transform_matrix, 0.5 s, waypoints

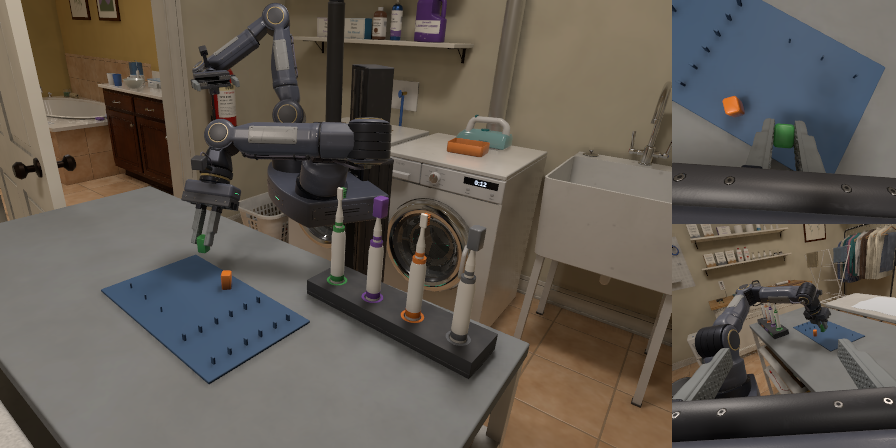R 316 -117 334, -5 100 -7, 100 5 -8, 110. L 447 480 89, 32 41 -86, 79 -61 0, 19. Base. Camera 508 1372 502, -35 -85 -40, -93 36 3
right matrix: 0.081 0.995 -0.053 0.316 0.074 0.047 0.996 -0.117 0.994 -0.084 -0.070 0.334; gripper: 0.110
left matrix: 0.524 0.791 0.317 0.447 0.678 -0.612 0.407 0.480 0.515 0.001 -0.857 0.089; gripper: 0.019
base: 0.000 0.000 0.000

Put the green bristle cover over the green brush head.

right matrix: 0.079 0.996 -0.052 0.316 0.074 0.047 0.996 -0.117 0.994 -0.082 -0.070 0.334
left matrix: 0.683 0.605 0.409 0.297 0.523 -0.796 0.305 0.564 0.510 0.006 -0.860 0.204; gripper: 0.017
